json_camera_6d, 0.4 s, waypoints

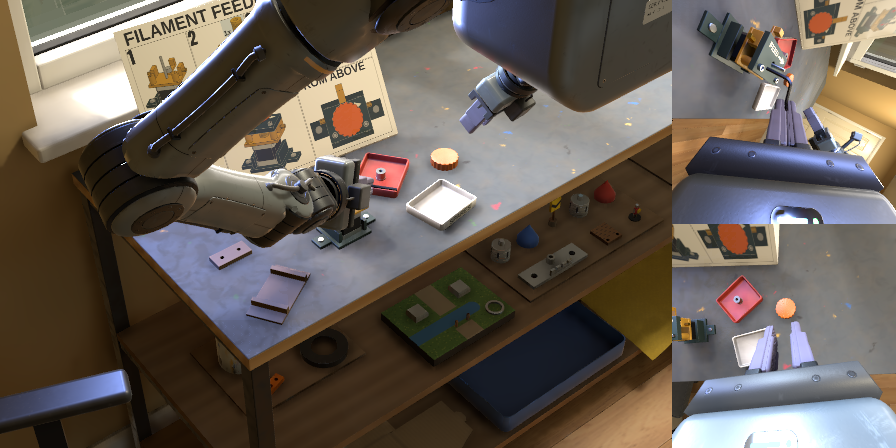R 219 -164 1743, -34 39 86, 74 -45 50, 22. L 37 -56 1624, 40 -13 91, 11 -98 -19, 3. Base. Camera 1148, -2 -75 -66
{"right": {"position": [0.219, -0.164, 1.743], "rotation": [-0.574, -0.807, 0.134, 0.744, -0.446, 0.497], "gripper": 0.022}, "left": {"position": [0.037, -0.056, 1.624], "rotation": [-0.911, -0.174, 0.375, 0.111, -0.976, -0.185], "gripper": 0.003}, "base": [0.000, 0.000, 0.000]}

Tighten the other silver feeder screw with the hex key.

{"right": {"position": [0.219, -0.164, 1.743], "rotation": [-0.574, -0.808, 0.134, 0.744, -0.447, 0.497], "gripper": 0.022}, "left": {"position": [0.038, -0.054, 1.626], "rotation": [-0.915, -0.167, 0.367, 0.104, -0.977, -0.185], "gripper": 0.000}, "base": [0.000, 0.000, 0.000]}
